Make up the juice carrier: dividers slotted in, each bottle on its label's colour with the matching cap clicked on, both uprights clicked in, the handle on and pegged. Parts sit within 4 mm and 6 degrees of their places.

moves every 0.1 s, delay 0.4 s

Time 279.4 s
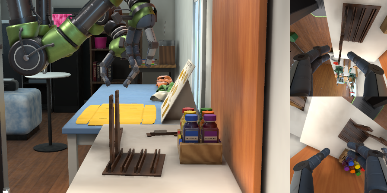C509 R496526559500600501445499583041t500470645i512528647m488529646e418523569 L476546608483590459598511484041t500530645i512471646m488472647e404524683

hold
hold
L499499499
hold
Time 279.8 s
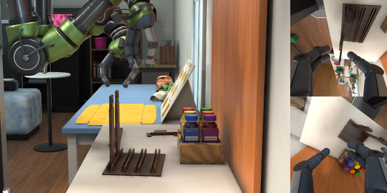C509 R496526559500600501445500583041t500470645i512528647m488529646e418523569 L476546608483590460598511483041t500530645i512471646m488472647e404524683

hold
L500500500
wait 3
L499504500t500497500i500504500m500504500
L499509500500499500500t500496500i500505500m500505500
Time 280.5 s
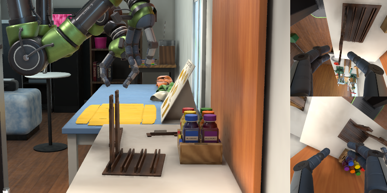C509 R496526559500600501445500583041t500470645i512528647m488529646e418523569 L476546608483590460598511483041t500530645i512471646m488472647e404524683

L499515500t500496500m500505500
L499520501t500496500i500504500m500504500
L499523501i500502500
L499524501t500491497i500507498m500507498
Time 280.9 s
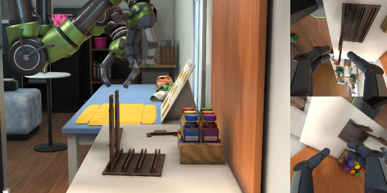C509 R496526559500600501445500583041t500470645i512528647m488529646e418523569 L476547608483590460598511483036t500528645i512474646m488474647e404524683

L499524500t500498500i500502500m500502500
L499523500t500494499i500505499m500506499
L499523500t500503502i500498501m500497501
L499522501500500500500
